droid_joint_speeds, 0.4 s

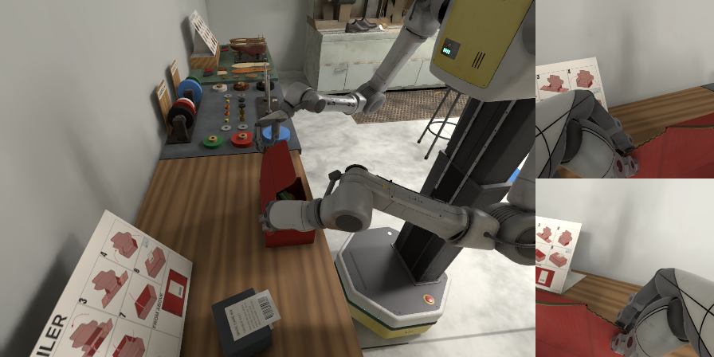R joints 12 14 -23 104 15 -53 40, 644 -108 190, 19 49 -85, 98 -3 20, 1, tips 17 42 134, 25 58 135, 7 61 135, -11 57 132. L joints 13 26 -16 103 36 -50 28, 657 208 190, 15 -51 -85, -98 4 -20, 0, tips 17 -41 134, 24 -54 135, 6 -55 135, -12 -53 132. Torso joints 925. Base. Camera 718 653 715, -8 -75 -65, -99 13 -2

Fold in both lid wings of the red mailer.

[-0.08, -0.10, 0.00, 0.03, -0.29, -0.01, 0.25, 1.00, 0.007, 0.053, -0.028, -0.006, -0.030, -0.013, -0.003, -0.016, -0.006, 0.000, -0.007, -0.004, -0.09, -0.16, 0.06, 0.07, -0.32, -0.05, 0.21, 1.00, 0.002, -0.009, -0.006, -0.001, 0.007, -0.004, 0.000, 0.003, -0.001, 0.000, 0.011, -0.006, -0.002, 0.000, 0.000, 0.000]
